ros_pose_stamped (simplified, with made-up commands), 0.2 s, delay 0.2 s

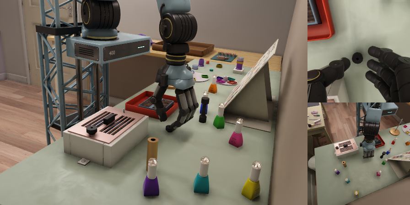R 553 -205 49, 2 0 -100, 100 -3 2, 35, tips 0 -30 176, 30 27 178, 0 28 178, -30 27 178. Camera 921 -913 407, -49 79 -36, 84 54 6
pose: {position: {x: 0.5529, y: -0.2051, z: 0.0493}, orientation: {x: 0.718, y: 0.696, z: 0.007, w: 0.006}}
gripper: {position: 0.0348}
thumb: {thumb_x: 0.0000, thumb_y: -0.0301, thumb_z: 0.1756}
index: {index_x: 0.0303, index_y: 0.0273, index_z: 0.1781}
middle: {middle_x: 0.0000, middle_y: 0.0280, middle_z: 0.1780}
ring: {ring_x: -0.0303, ring_y: 0.0272, ring_z: 0.1780}

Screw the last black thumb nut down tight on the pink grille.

pose: {position: {x: 0.5511, y: -0.2049, z: 0.0378}, orientation: {x: 0.718, y: 0.696, z: 0.006, w: 0.006}}
gripper: {position: 0.0344}
thumb: {thumb_x: 0.0000, thumb_y: -0.0302, thumb_z: 0.1755}
index: {index_x: 0.0303, index_y: 0.0269, index_z: 0.1781}
middle: {middle_x: 0.0000, middle_y: 0.0281, middle_z: 0.1779}
ring: {ring_x: -0.0303, ring_y: 0.0264, ring_z: 0.1781}
